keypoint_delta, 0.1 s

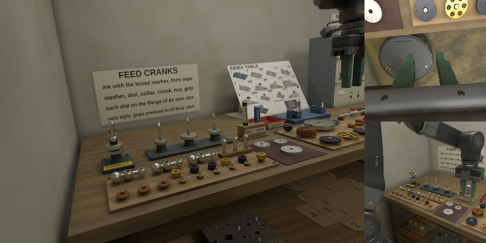R 454 73 621, 1 100 -1, 93 -1 35, 32. Camera 1129, -2 22 97, 100 8 0

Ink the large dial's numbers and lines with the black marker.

R456503533499499501499500501
